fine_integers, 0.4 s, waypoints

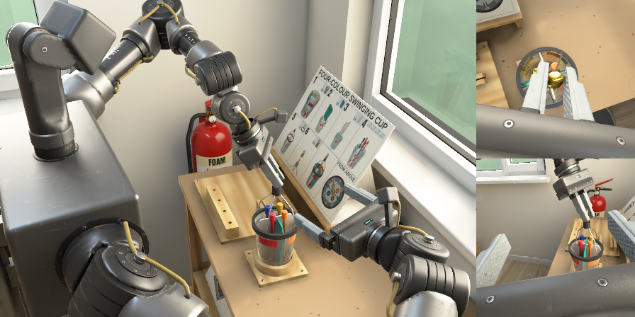R 474 -138 367, -14 99 -7, 98 15 14, 110. L 523 123 256, 41 -31 -86, -60 -80 0, 17. Base. Camera 0 -780 947, 36 77 -52, 90 -43 -2
47379,-13753,36715,-10731,-14234,-11716,11000,52279,12278,25552,27239,-9093,7601,1696,0,0,0

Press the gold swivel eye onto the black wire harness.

47371,-13757,36726,-10730,-14233,-11717,11000,52279,12278,24352,27258,-9025,7631,29,63,0,-6
